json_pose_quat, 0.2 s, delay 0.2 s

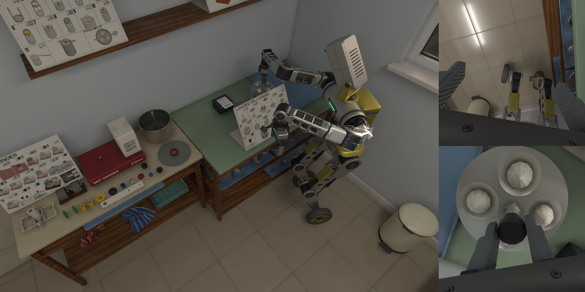R 362 -505 994, 0 0 -100, 36 93 0, 32. L 490 231 1166, 0 0 -100, 0 -100 0, 110. Base. Camera 839 1038 2154, -6 -64 -76, -99 12 -3
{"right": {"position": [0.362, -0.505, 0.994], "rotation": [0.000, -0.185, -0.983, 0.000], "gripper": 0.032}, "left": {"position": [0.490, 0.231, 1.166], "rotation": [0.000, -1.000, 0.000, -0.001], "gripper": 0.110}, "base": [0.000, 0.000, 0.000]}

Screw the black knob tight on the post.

{"right": {"position": [0.362, -0.505, 0.991], "rotation": [-0.001, -0.592, -0.806, 0.000], "gripper": 0.000}}
